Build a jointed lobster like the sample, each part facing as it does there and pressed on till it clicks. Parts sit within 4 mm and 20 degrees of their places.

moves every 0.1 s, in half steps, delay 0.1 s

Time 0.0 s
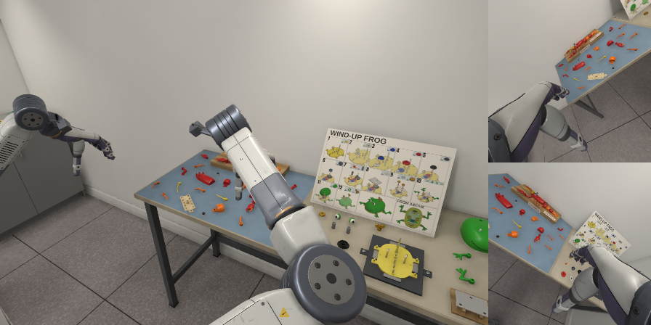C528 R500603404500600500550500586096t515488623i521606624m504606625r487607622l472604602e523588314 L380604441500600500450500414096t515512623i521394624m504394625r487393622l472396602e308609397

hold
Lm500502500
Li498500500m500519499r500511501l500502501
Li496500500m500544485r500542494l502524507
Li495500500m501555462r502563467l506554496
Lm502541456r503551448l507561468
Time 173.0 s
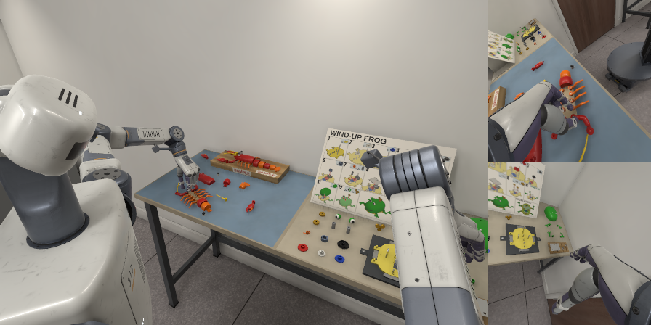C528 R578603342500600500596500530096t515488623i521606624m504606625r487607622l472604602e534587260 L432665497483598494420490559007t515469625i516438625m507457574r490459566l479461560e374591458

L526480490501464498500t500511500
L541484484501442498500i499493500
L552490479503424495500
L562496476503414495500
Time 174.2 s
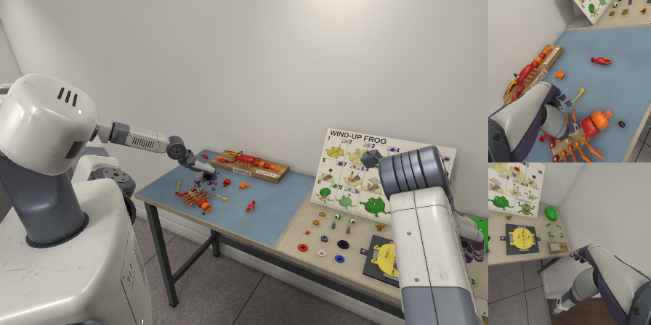C528 R578603341500600500596500530096t515488623i521606624m504606625r487607622l472604602e534587260 L458662486500599488419493441023t515480625i515426625m507457574r490459566l479461560e368577452

L545500483504436499500e512558521
L551500481506428500500e537558535
L559498481507420502500
L566498477505412503500
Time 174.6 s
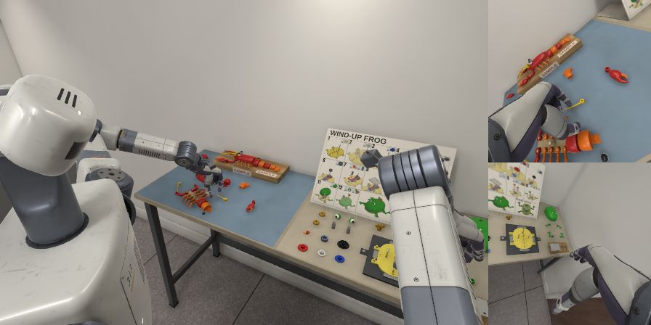C528 R578602342500600500596500530096t515488623i521606624m504606625r487607622l472604602e534587260 L469662481504600493459495409023t515480625i515426625m507457574r490459566l479461560e374587457

L567500474505408503500
L569500474504406505500
L567500474504406507500
L569500472502408508500e666544533
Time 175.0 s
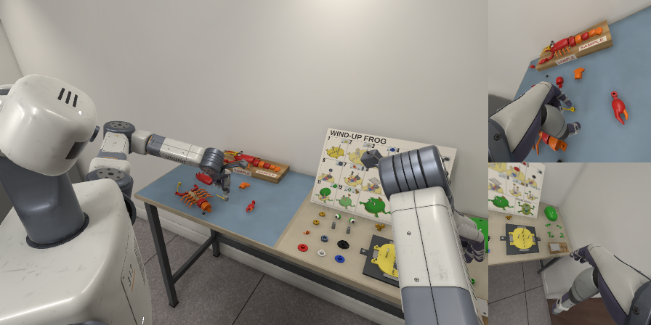C528 R578603342500600500596500530096t515488623i521606624m504606625r487607622l472604602e534587260 L480661477505600498510497401023t515480625i515426625m507457574r490459566l479461560e399596468

L569502472500408506500e661540516
L567502474500410506500e651532502
L557506475498420507500e629526492
L550508479500432506500e607506488
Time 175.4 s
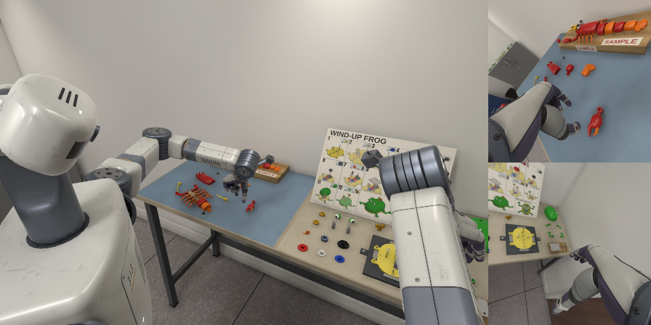C528 R578603342500600500596500530096t515488623i521606624m504606625r487607622l472604602e534587260 L492662472502600500563499422023t515480625i515426625m507457574r490459566l479461560e427603469

L539510484499446504500e580494487
Re501508502 L528512490501460502500e557490490
L515510494e527496494
Le508500498
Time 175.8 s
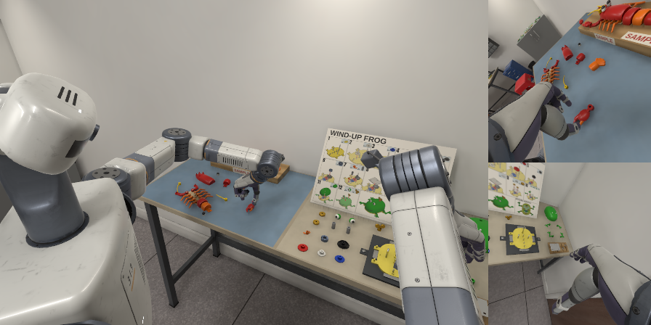C528 R578603342500600500596500530096t515488623i521606624m504606625r487607622l472604602e534588260 L498664470500600501582500443023t515480625i515426625m507457574r490459566l479461560e439602466

L500500500498500501500
hold
hold
L504512507
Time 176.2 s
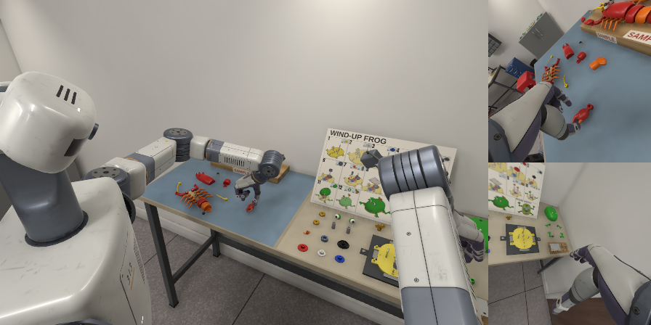C528 R578603342500600500596500530096t515488623i521606624m504606625r487607622l472604602e534587260 L498663470500600500582500443023t515480625i515426625m507457574r490459566l479461560e439602466

L508524514
L510532514
L507530508
L506524505
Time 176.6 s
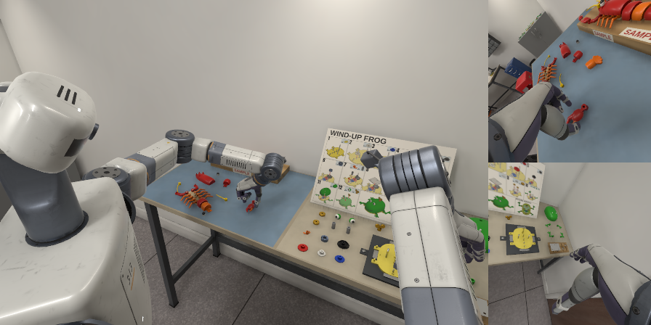C528 R578603342500600500596500530096t515488623i521606624m504606625r487607622l472604602e534587260 L500669472500600500582500443023t515480625i515426625m507457574r490459566l479461560e441604466

L501518502
L500510500
hold
hold
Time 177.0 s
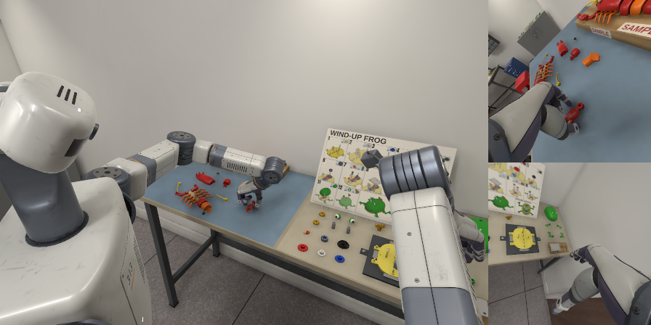C528 R578603342500600500596500530096t515488623i521606624m504606625r487607622l472604602e534587260 L500671472500600500582500443023t515480625i515426625m507457574r490459566l479461560e442605465

Lt500493500i500505500
hold
Li500506500
Lt500495500i500506500
Lt500495500i500506500
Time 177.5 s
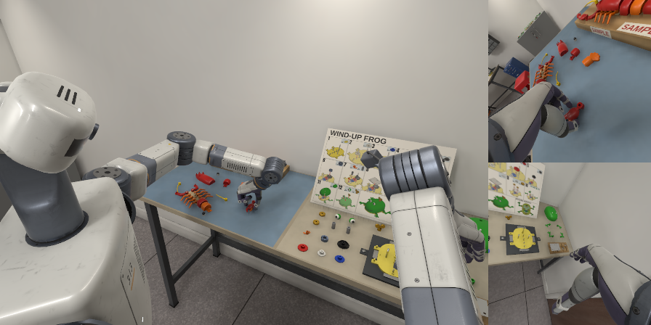C528 R578603342500600500596500530096t515488623i521606624m504606625r487607622l472604602e534587260 L500671472500600500582500443013t515473625i515433626m507457574r490459566l479461560e442605465

Lt500495500i501506500
Lt500497499i501504499
Lt500493498i501508498m500500498r500500498l500500498
Lt501491497i501509497m500500497r500500497
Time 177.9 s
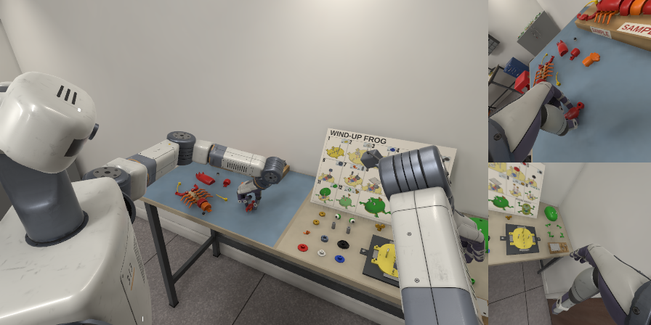C528 R578603342500600500596500530096t515488623i521606624m504606625r487607622l472604602e534587260 L500671472500600500582500443011t515472625i515435626m507457574r490459566l479461559e442605465

L500496500t501489497i501510497m500500497l501500497
L500488500m500500497r500500497
L500480500m500500497r500500497l501499497
L500476500m500500497
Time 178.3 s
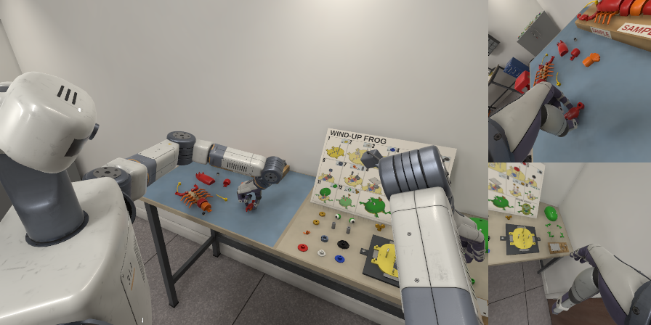C528 R578603342500600500596500530096t515488623i521606624m504606625r487607622l472604602e534587260 L500670472500600500582500443010t515471624i515436625m507456570r490460562l479461557e441604466

L500484500m500500497r500500497l500500498
Lm500500497l500500498
L500500500m500500497r500499497l500500498
hold
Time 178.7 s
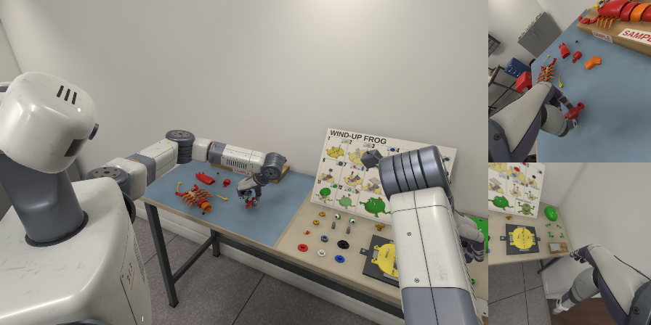C528 R578603342500600500596500530096t515488623i521606624m504606625r487607622l472604602e534587260 L500667472500600500582500443010t515471624i515436625m507456566r490460559l479460553e441603466

Lm500500497r500499498l500499498
L492496507500508500500
L474488518500522500500
L450484535500542500500m499499499r500499499l500499499
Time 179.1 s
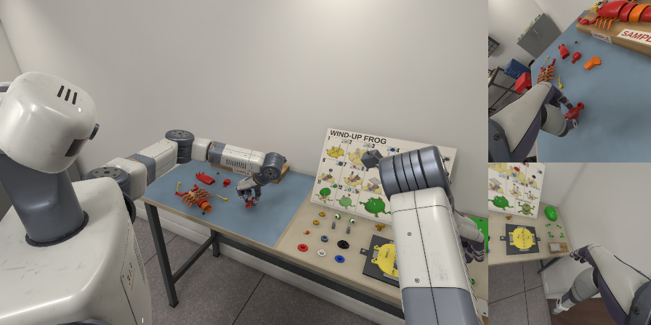C528 R578603342500600500596500530096t515488623i521606624m504606625r487607622l472604602e534587260 L497666474500600500577500436010t515471624i515435625m507456563r490459557l478459551e438603467

L429488548500562500500
L415494558500574500500
L408498562500580500500
L406500565500582500500
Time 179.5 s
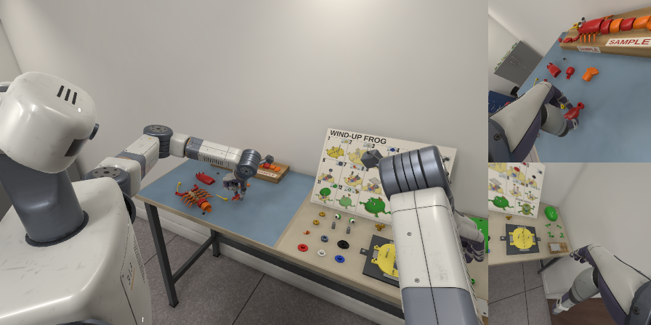C528 R578603342500600500596500530096t515488623i521606624m504606625r487607622l472604602e534587260 L484665484500600500544500410010t515471624i515435625m506455563r490458556l478458551e414598469

L406500565500584500500e333474469
L406500565502584499500e333474457
L404500565500584500500e342478442
L404500565499584498500e362476434
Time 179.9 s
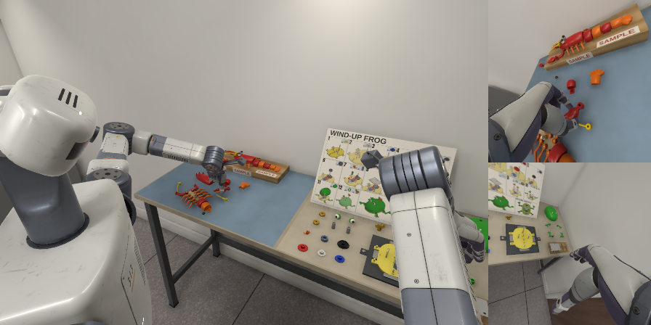C528 R578603342500600500596500530096t515488623i521606624m504606625r487607622l472604602e534588261 L466665496499600500491500400010t515471624i515435625m506455563r490458556l478458551e384593463

L406500563499584498500e387474433
L413500559499578498500e417466443
L428498552500566500500e449466461
L441498546499556498500
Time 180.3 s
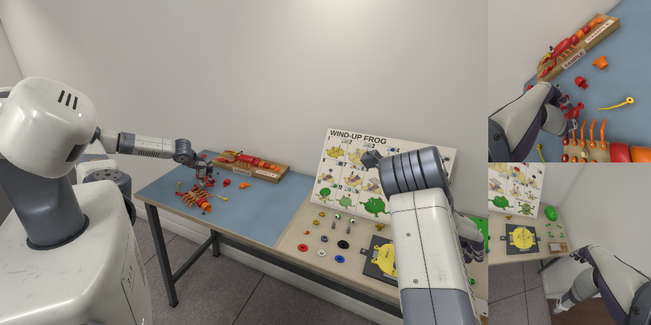C528 R578602341500600500596500530096t515488623i521606624m504606625r487607622l472604602e534588261 L450665507499600499444499417010t515471624i515435625m506455563r490458556l478458551e366588452

L445500541501550498500
L445502539502548499500
L447502538502546499500
L454508534502542499500
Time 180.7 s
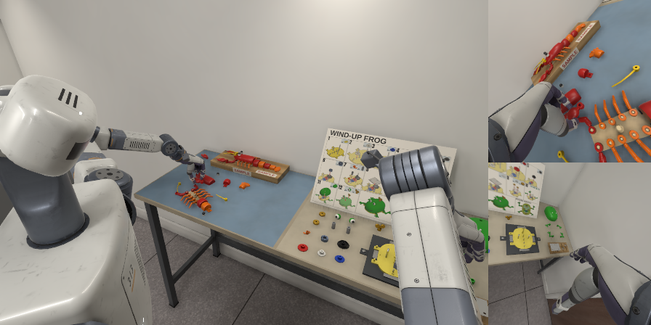C528 R578603342500600500596500530096t515488623i521606624m504606625r487607622l472604602e534588261 L439665515500600500421500439010t515471624i515435625m506455563r490458556l478458551e364587450

L462518528500536500500
L476518517500526500500
hold
hold
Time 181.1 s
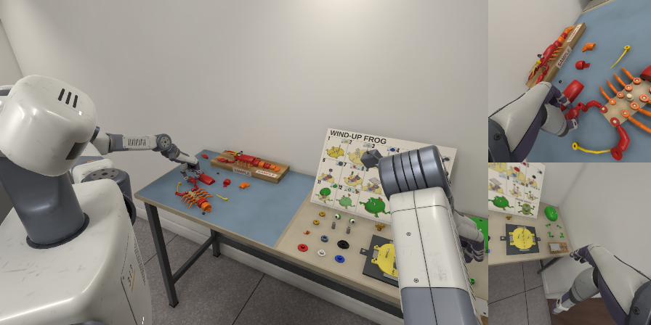C528 R578603342500600500596500530096t515488623i521606624m504606625r487607622l472604602e534588260 L434668519500600500412500453010t515471624i515435625m506455563r490458556l478458551e363593450

hold
hold
L500502500
hold
L500504500
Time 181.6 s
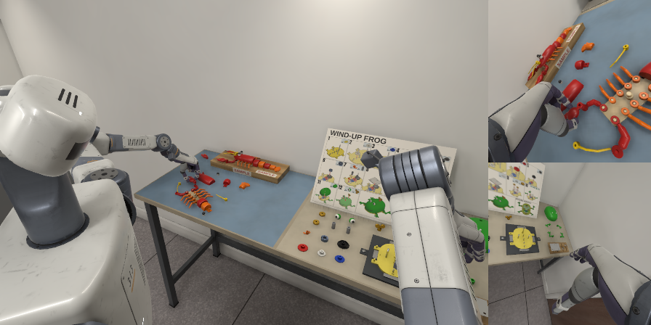C528 R578603342500600500596500530096t515488623i521606624m504606625r487607622l472604602e534588261 L434668519500600500411500454010t515471624i515435625m506455563r490458556l478458551e363593450

L500504500
L500504500
L500506500
L502508499
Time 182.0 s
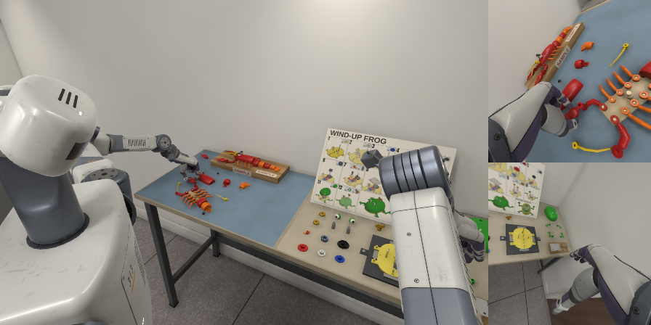C528 R578603342500600500596500530096t515488623i521606624m504606625r487607622l472604602e534588261 L434669519500600500411500454010t515471624i515435625m506455563r490458556l478458551e363593450

L502510499
L502510499
hold
hold
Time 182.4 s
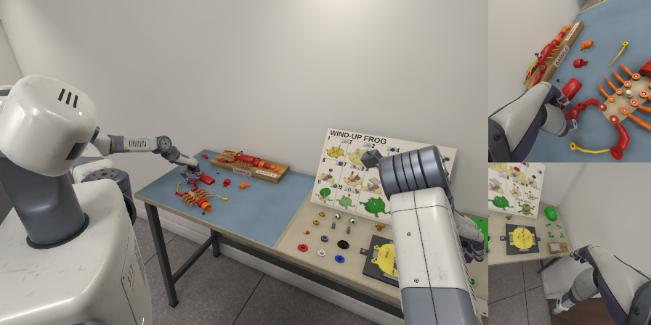C528 R578603342500600500596500530096t515488623i521606624m504606625r487607622l472604602e534588261 L434670519500600500411500454010t515471624i515435625m506455563r490458556l478458551e364593450

hold
L500500500t501493498i501507498r500499500
Lt500498500i500502500
Lt500501500i500499500r500501500
Lt500503500i500497500r500501500
Lt500503500i500497500
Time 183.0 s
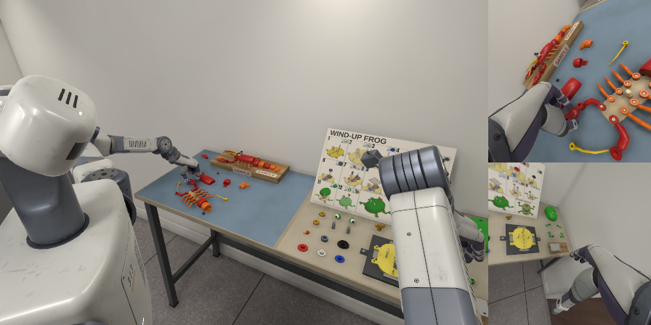C528 R578603342500600500596500530096t515488623i521606624m504606625r487607622l472604602e534588261 L434670519500600500411500454013t515473625i515434626m506455563r490458556l478458551e364594450

hold
Li500499500m500501504r500500503l500501503
Lm500502507r500501504
Lm500501509r500503505l501502506
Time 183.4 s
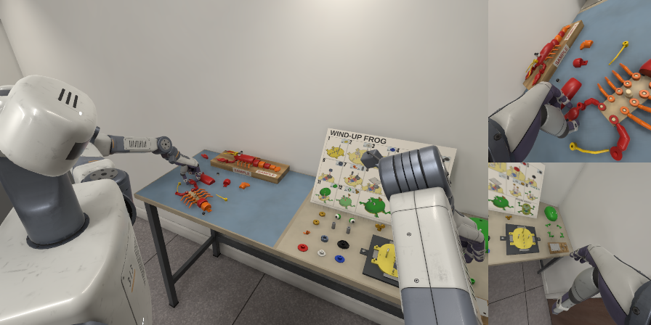C528 R578603342500600500596500530096t515488623i521606624m504606625r487607622l472604602e534588261 L434670519500600500411500454016t515475625i515431626m506456565r490458558l478459552e364594450

Lm500500506r500501506l500501503
L500498500m500499504l500500503
L500492500m500500502r500499503l500500502
L500484500m500500502r500500502
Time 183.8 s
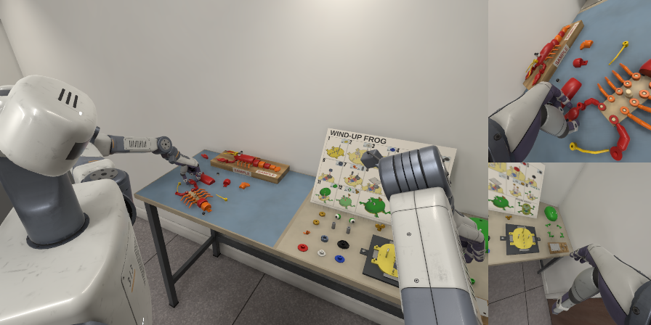C528 R578603342500600500596500530096t515488623i521606624m504606625r487607622l472604602e534588261 L434670519500600500411500454016t515475625i515431626m506457573r490460564l478460557e364593450

L500478500l501501502
L499478498m500499501
L496486487493500496500
L493494475485500492500l500500501
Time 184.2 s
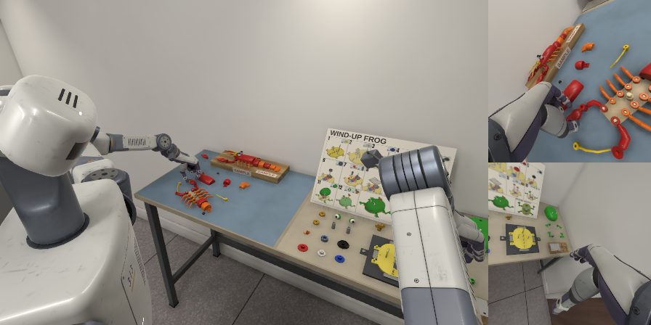C528 R578603342500600500596500530096t515488623i521606624m504606625r487607622l472604602e534588261 L434666519500600500411500454016t515475625i515431626m506457574r491460566l479461559e363592449

L491500467480500489500
L491500469480500489500
L496500478485500492500
L497500490
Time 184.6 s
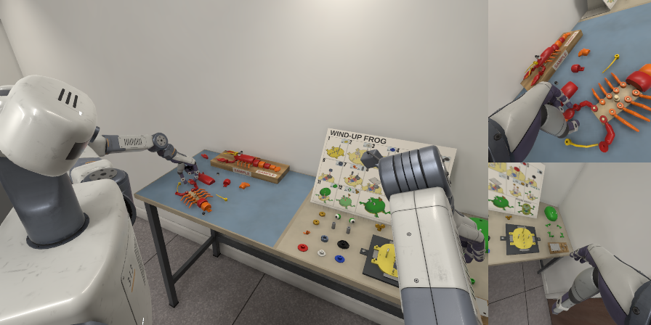C528 R578603342500600500596500530096t515488623i521606624m504606625r487607622l472604602e534588261 L433666513507599488411500454016t515475625i515431626m506456574r491460566l479461560e360595447

hold
hold
hold
L500504500
L500510500
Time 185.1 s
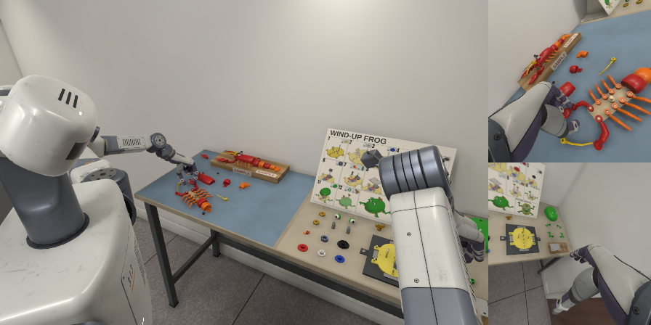C528 R578603342500600500596500530096t515488623i521606624m504606625r487607622l472604602e534588261 L433667512508599486412500453016t515475625i515431626m506456574r491460566l479461560e360595447

L501518502
L501520502
L498518501499500502500
hold
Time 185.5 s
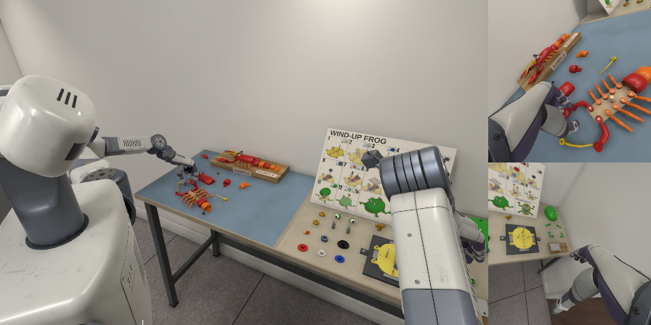C528 R578603341500600500596500530096t515488623i521606624m504606625r487607622l472604602e534588261 L433668512508599487412501453015t515475625i515433625m506456574r491460566l479461560e361596448

hold
L498506499i499498501
L496496499
L498484499i499497501
L501476504501498502500t500505500i500493500
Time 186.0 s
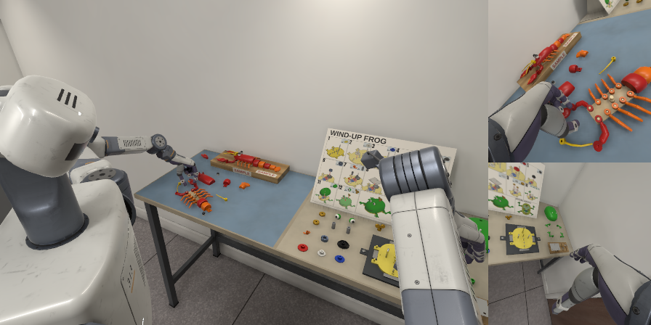C528 R578603342500600500596500530096t515488623i521606624m504606625r487607622l472604602e534588260 L433667512507599486412500453016t515475625i515431626m506456574r491460566l479461560e360595447

L516470518505488503500t500514500i500486500
L532470539508476506500i500488499
L549482561514462511500i500493499
L557494569514456513500
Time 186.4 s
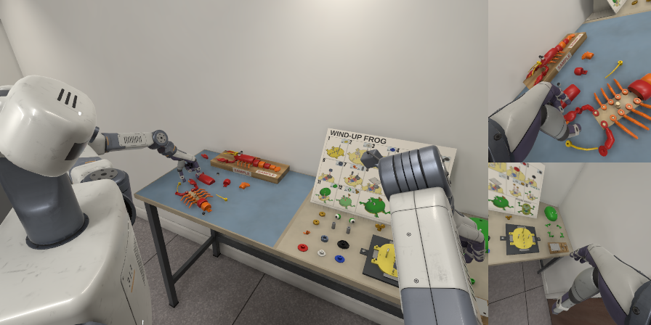C528 R578602341500600500596500530096t515488623i521606624m504606625r487607622l472604602e534588261 L436662517506599490417499445035t515487625i515418626m506456574r491460566l479461560e364590450

L553508562514460513500
L543514548511470509500
L524512526507482504500
hold
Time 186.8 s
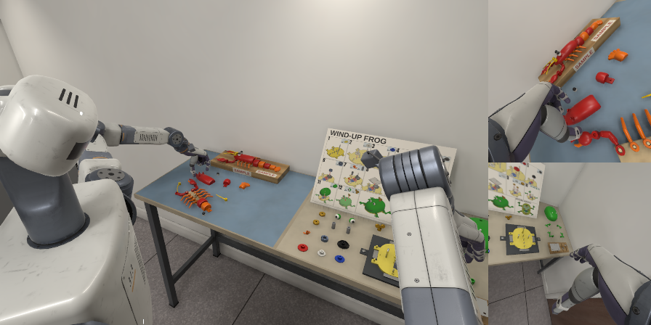C528 R578603342500600500596500530096t515488623i521606624m504606625r487607622l472604602e534588261 L446663528500600499432499427037t515489625i515418625m506456574r491460566l479461560e374587457

L501500502
hold
hold
L505512496
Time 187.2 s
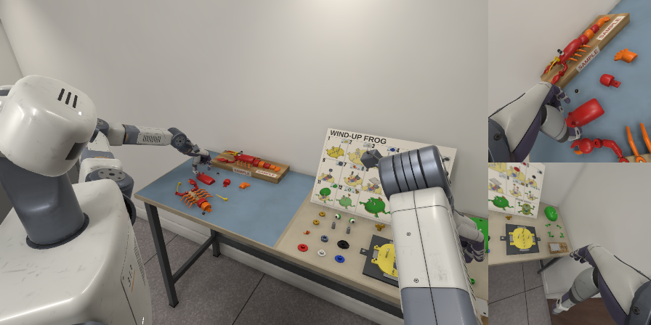C528 R578603342500600500596500530096t515488623i521606624m504606625r487607622l472604602e534588261 L446663528500600500433500425037t515489625i515418625m506456574r491460566l479461560e374586457

L510522491
L511530488501502502500
L506528492
L503524497
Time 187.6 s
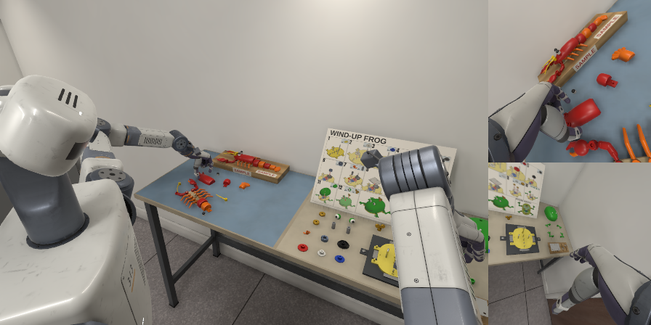C528 R578603342500600500596500530096t515488623i521606624m504606625r487607622l472604602e534588261 L448667527500600500433500426037t515489625i515418625m506456574r491460566l479461560e376587458

L500518500
hold
L500504500
hold
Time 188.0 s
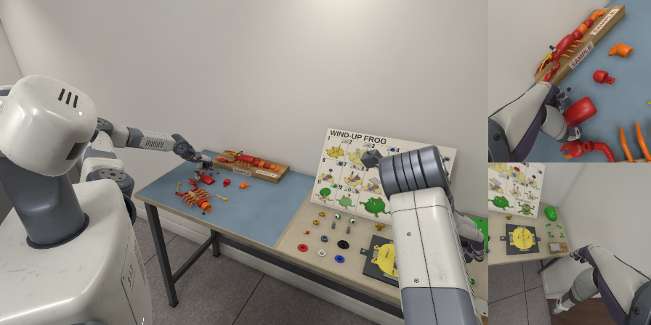C528 R578603342500600500596500530096t515488623i521606624m504606625r487607622l472604602e534588261 L448670527499600500433500426037t515489625i515418625m506456574r491460566l479461560e376587459

Lt500495500i500505501
hold
Lt500495500i500505500
Lt500496500i500506500
Lt500496500i500506500
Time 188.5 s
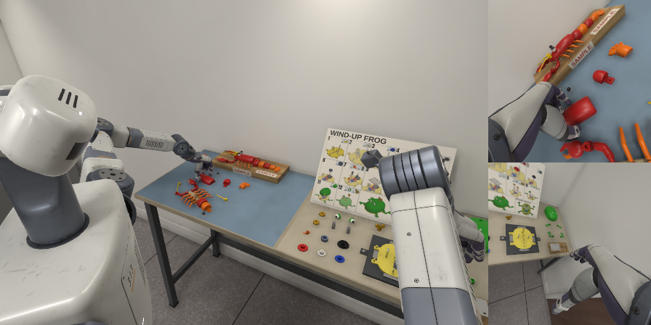C528 R578603342500600500596500530096t515488623i521606624m504606625r487607622l472604602e534588261 L448670527499600500433500426029t515484625i515423626m506456574r491460566l479461560e376587459

Lt500496500i500506500
Lt500495500i500507500
Lt500500499i500503500
Lt500495499i501506499l500500499
Lt501491498i502510497m500500497r500500497l501500497
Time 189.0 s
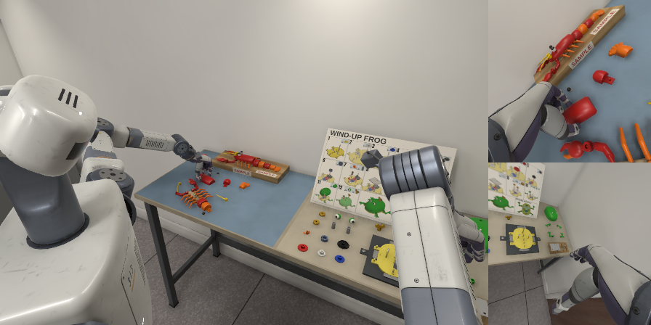C528 R578603342500600500596500530096t515488623i521606624m504606625r487607622l472604602e534588261 L448670527499600500433500426024t515482625i515428626m506456574r491460566l479461560e376587459

L500498500i501509498
L500492500t501489498i501509498m500500497r500500497
L500484500m500500497r500500497l501500498
L500478500m500500497l500500498
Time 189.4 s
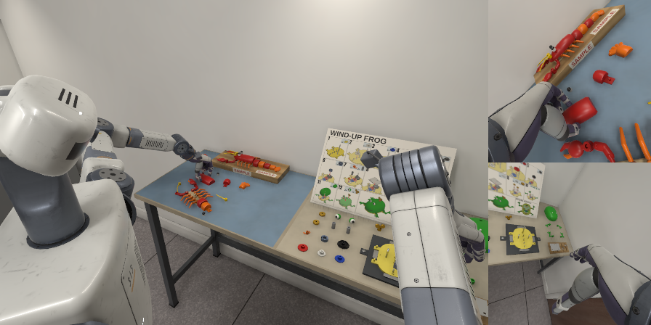C528 R578603342500600500596500530096t515488623i521606624m504606625r487607622l472604602e534588261 L448669527499600500433499426022t515480624i515429625m506456570r491460562l479461556e376587458

L500478500t501491499m500500497r500500497l500500498
L500486500m500500497r499500497l500500498
hold
Lm500500497r500499498l500499498
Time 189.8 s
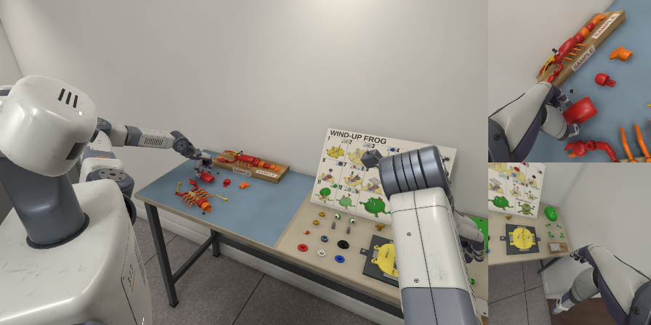C528 R578603342500600500596500530096t515488623i521606624m504606625r487607622l472604602e534588261 L448666526499600500433499426023t515480624i515429625m506456567r490460559l479461554e375586458

hold
L499496496
L495484476500502500500m500499498r499499499l500499499
L492472450500506500500
L485470413501512498500
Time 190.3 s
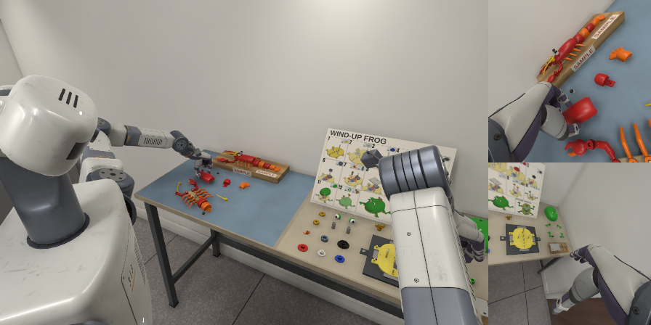C528 R578603342500600500596500530096t515488623i521606624m504606625r487607622l472604602e534588261 L447665524499600500432499427023t515480624i515429625m506456564r490459557l478459552e372585456

L479478385501516498500r500499499l500499499
L477492378500518500500
L480502387498516501500e450472450
L484512411498514501500e464484463
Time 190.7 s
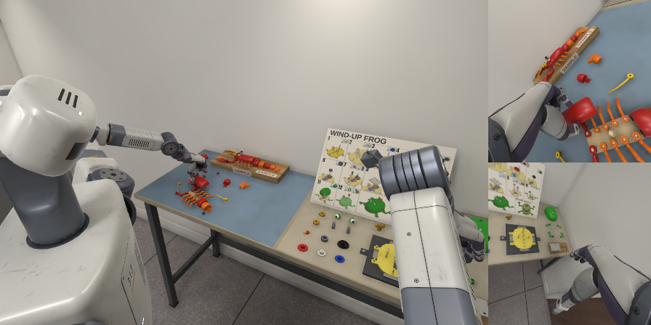C528 R578603341500600500596500530096t515488623i521606624m504606625r487607622l472604602e534588261 L443662502500600501424501435023t515480624i515429625m506455563r490458556l478458551e362577446

L489514434498510499500e476492474
L493512462
hold
hold
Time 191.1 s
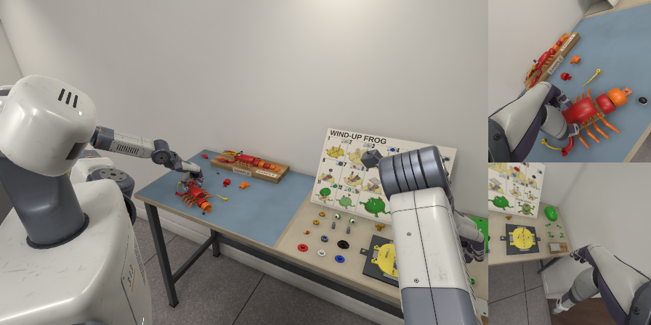C528 R578603342500600500596500530096t515488623i521606624m504606625r487607622l472604602e534588261 L441664493500600500422501438023t515480624i515429625m506455563r490458556l478458551e358576443

hold
L502500499
L503500497501502502500
L503502497
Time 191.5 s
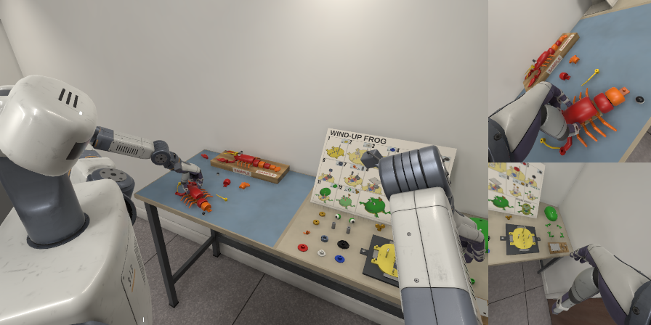C528 R578603342500600500596500530096t515488623i521606624m504606625r487607622l472604602e534588261 L441664493500600500421500438023t515480624i515429625m506455563r490458556l478458551e358577443

L501502498
L500506500
L500508500
L500510500
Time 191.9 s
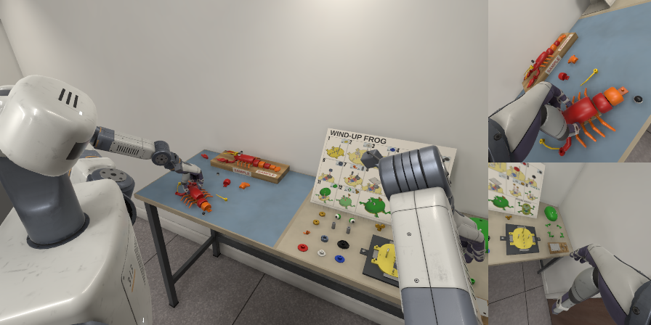C528 R578603342500600500596500530096t515488623i521606624m504606625r487607622l472604602e534588261 L442665492499600500421500439023t515480624i515429625m506455563r490458556l478458551e359577443

L500510500
hold
hold
hold
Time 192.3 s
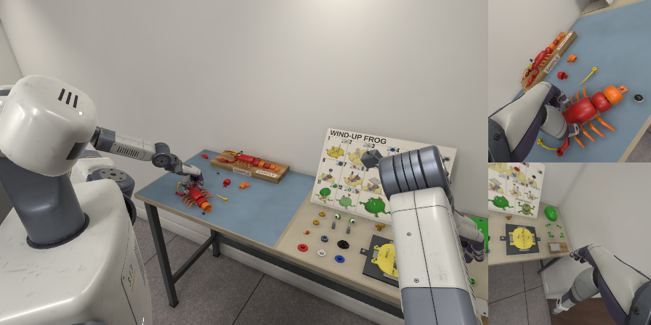C528 R578603342500600500596500530096t515488623i521606624m504606625r487607622l472604602e534588261 L442666492500600500421500439023t515480624i515429625m506455563r490458556l478458551e359577444

L500500500t500493499i500507499r500499500
Lt500498500i500502500
Lt500501500i500499500r500501500
Lt500503500i500497500r500501500
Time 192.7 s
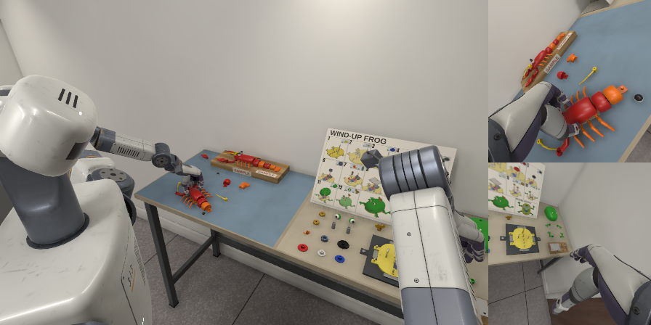C528 R578603342500600500596500530096t515488623i521606624m504606625r487607622l472604602e534588261 L442666492500600500421500439024t515481625i515429626m506455563r490457556l478458551e359577444

Lt500505500i500495500
hold
Lt500502500i500496500m500501504r500501502l500501501
Lm500502507r500501506l501502505
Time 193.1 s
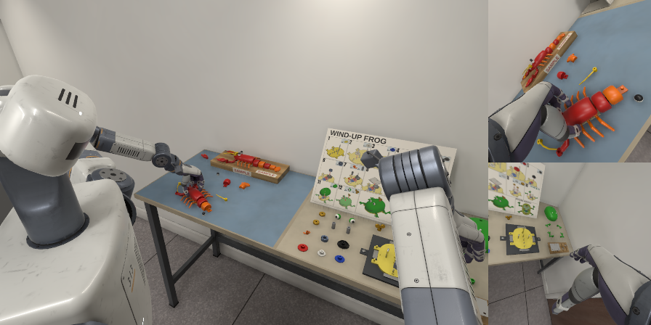C528 R578603342500600500596500530096t515488623i521606624m504606625r487607622l472604602e534588261 L442666492500600500421500439031t515486625i515424626m506455563r490458556l478458551e359577444

Lt500499500m500502507l500501503
Lm500500506l501501505
L500498500m500499504r500500502l500501504
L500488500m500499503r500500502
